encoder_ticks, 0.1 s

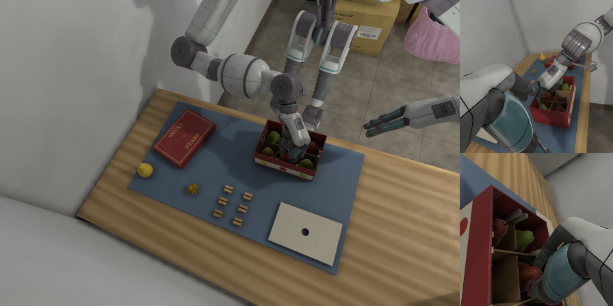R joints 68 23 -82 121 14 -73 21, 536 160 90, 43 -13 -89, 42 90 7, 10, tips 22 37 153, 23 79 154, 9 56 78. L joints -7 50 44 129 104 -86 -21, 385 401 274, -9 -33 -94, -72 67 -17, 119, tips 21 14 152, 30 -130 154, 6 -130 154. Torso joints 510. Base. Camera 930 300 965, -30 -34 -89, -55 83 -13
2822,2306,1119,3424,2206,1212,2284,10,22,37,153,23,79,154,9,56,78,1971,2617,2550,3515,3236,1074,1811,119,21,14,152,30,-130,154,6,-130,154,510,0,0,2048

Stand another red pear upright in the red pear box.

2819,2307,1118,3422,2203,1215,2284,0,23,50,149,25,67,152,9,56,78,1971,2617,2550,3515,3236,1074,1811,119,21,13,152,30,-130,154,6,-130,154,510,0,0,2048
